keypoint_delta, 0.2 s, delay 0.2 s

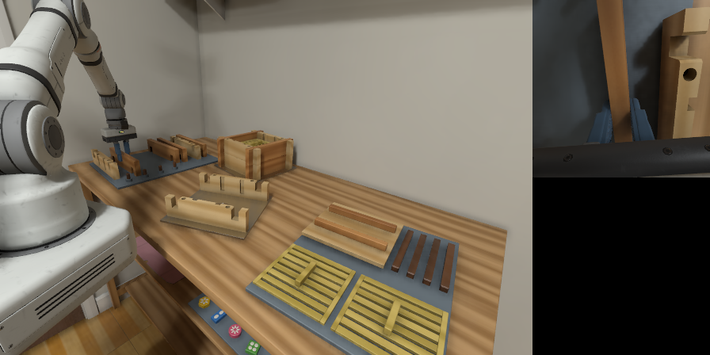R -560 359 1014, 0 100 0, -67 0 -74, 20. Base. Camera 413, 1 39 92, 100 -2 0

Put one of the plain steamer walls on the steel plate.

R508458494488501487514501516 B500500500
